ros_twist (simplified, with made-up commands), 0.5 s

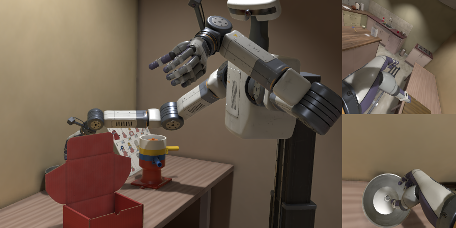R 703 -479 141, 22 13 -97, 52 -86 0, 32, tips 15 14 124, 15 79 126, 6 43 74, -10 40 66, -21 39 60. L 448 512 625, 87 16 -46, 19 -98 1, 96, tips 15 12 123, 21 -106 124, 4 -106 125, -13 -107 122, -28 -104 102. Base. Camera 596 1618 723, -15 -97 -18, -99 15 3

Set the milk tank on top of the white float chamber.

right_twist: {linear: {x: 0.015, y: 0.003, z: -0.012}, angular: {x: 0.00, y: 0.01, z: 0.02}}
right_gripper: {position: 0.031}
right_thumb: {thumb_x: 0.000, thumb_y: 0.000, thumb_z: 0.000}
right_index: {index_x: 0.000, index_y: 0.000, index_z: 0.000}
right_middle: {middle_x: 0.000, middle_y: 0.000, middle_z: 0.000}
right_ring: {ring_x: 0.000, ring_y: 0.000, ring_z: 0.000}
right_little: {little_x: 0.000, little_y: 0.000, little_z: 0.000}
left_twist: {linear: {x: 0.000, y: 0.000, z: 0.000}, angular: {x: 0.00, y: 0.00, z: 0.00}}
left_gripper: {position: 0.096}
left_thumb: {thumb_x: 0.000, thumb_y: 0.000, thumb_z: 0.000}
left_index: {index_x: 0.000, index_y: 0.000, index_z: 0.000}
left_middle: {middle_x: 0.000, middle_y: 0.000, middle_z: 0.000}
left_ring: {ring_x: 0.000, ring_y: 0.000, ring_z: 0.000}
left_little: {little_x: 0.000, little_y: 0.000, little_z: 0.000}
cmd_vel: {linear: {x: 0.000, y: 0.000}, angular: {z: 0.000}}
